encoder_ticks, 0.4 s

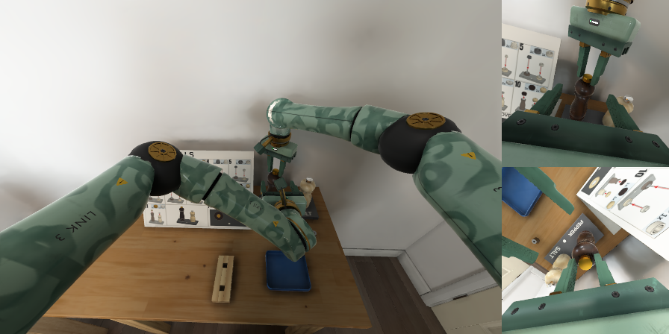R joints 103 8 -110 53 135 -95 106, 603 -85 205, 0 -1 -100, 57 82 -1, 33. L joints 96 -11 -121 94 58 -118 -16, 525 -83 211, 96 1 -27, 1 -100 0, 82. Torso joints 337. Base. Camera 151 0 603, 76 1 -65, 1 -100 0
3223,2133,797,2652,3581,969,3256,33,3143,1927,668,3122,2711,710,1863,82,337,0,0,2048

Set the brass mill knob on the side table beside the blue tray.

3239,2127,759,2652,3608,992,3509,33,3143,1927,668,3122,2711,711,1863,82,337,0,0,2048
